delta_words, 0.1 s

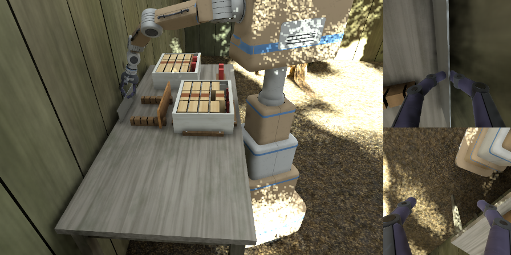R 575 492 1499, 0 100 0, -83 0 -56, 111, tips 0 -64 147, 0 63 147. L -393 647 1231, -34 94 3, -94 -34 5, 1, tips 0 8 147, 0 -9 147. Base. Camera 728, -2 58 81, 100 4 0

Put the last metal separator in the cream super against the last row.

R right 0 close 1t500500500i500500500 L up 1 close 1t500485491i500523487
